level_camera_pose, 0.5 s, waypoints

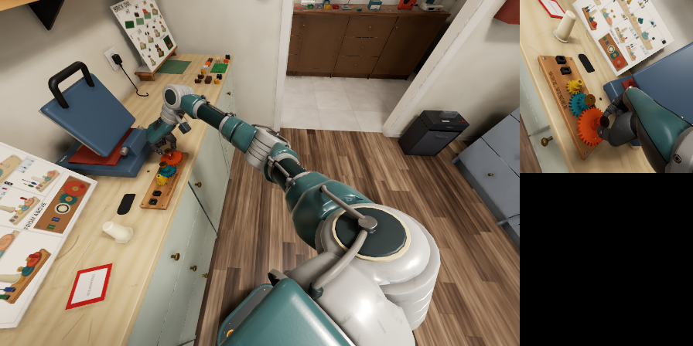R -345 496 477, -9 99 11, -89 -3 -45, 9, tips 14 30 124, 15 63 125, 7 45 63, -10 43 56, -22 42 51. Base. Camera 573, 0 80 60, 100 0 0
R414624369491599511411497455009t500500500i500500500m500500500r500500500l500500500 B500500500

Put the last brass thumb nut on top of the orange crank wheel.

R414625369490599512411497455000t504517495i502485495l501499500
